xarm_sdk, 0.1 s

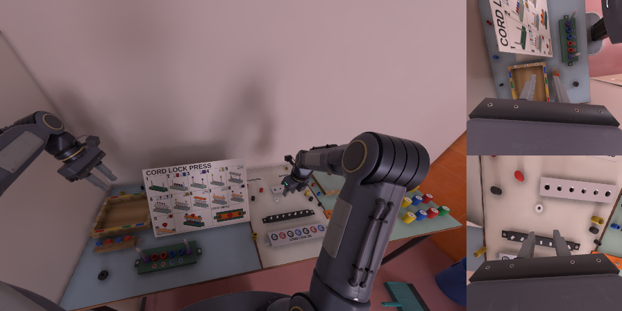R 485 -354 113, 13 4 -99, 26 -96 -1, 34. L 501 330 305, -7 -33 -94, -98 21 0, 31. Base. Camera 57 -15 736, 76 -14 -64, -18 -98 0
right.set_servo_cartesian([485.5, -354.0, 113.1, -179.6, -7.8, 15.3])
right.set_gripper_position(265)
left.set_servo_cartesian([501.2, 330.1, 305.0, -179.8, -19.9, -102.0])
left.set_gripper_position(243)
base.move(0.0, 0.0, 0.0)

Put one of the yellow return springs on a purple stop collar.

right.set_servo_cartesian([501.3, -408.9, 107.6, -179.9, -4.4, 8.8])
